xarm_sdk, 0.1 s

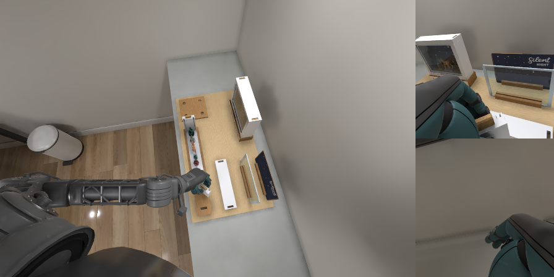R 303 -250 1199, 93 -5 36, -36 0 93, 96, tips 15 -12 123, 21 106 124, 4 106 125, -13 107 122. L 265 76 201, -7 -34 -94, -99 17 1, 14, tips 15 -32 124, 23 -61 125, 6 -60 125, -10 -42 56. Base. Head 29 68. Camera 209 27 914, 32 18 -93, 48 -88 0
right.set_servo_cartesian([302.9, -250.5, 1199.0, 69.0, -0.8, 87.4])
right.set_gripper_position(850)
right.move_thumb(15.0, -12.0, 123.1)
right.move_index(21.1, 105.7, 124.2)
right.move_middle(4.0, 106.4, 125.3)
right.move_ring(-12.5, 106.7, 121.6)
left.set_servo_cartesian([265.4, 76.0, 201.2, 179.4, -20.1, -99.6])
left.set_gripper_position(121)
left.move_thumb(15.1, -31.8, 123.7)
left.move_index(23.2, -60.6, 124.9)
left.move_middle(6.3, -60.3, 125.1)
left.move_ring(-10.0, -42.2, 56.1)
base.move(0.0, 0.0, 0.0)
head.move(28.9, 68.5)

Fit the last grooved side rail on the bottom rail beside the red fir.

right.set_servo_cartesian([302.9, -250.5, 1199.2, 69.0, -0.8, 87.4])
right.move_index(21.1, 105.6, 124.2)
right.move_ring(-12.6, 106.7, 121.6)
left.set_servo_cartesian([280.9, 90.4, 208.1, 179.7, -20.0, -85.8])
left.set_gripper_position(3)
left.move_thumb(15.6, -42.9, 120.6)
left.move_index(22.7, -55.6, 124.0)
left.move_middle(5.5, -55.0, 122.3)
left.move_ring(-10.0, -41.4, 56.3)
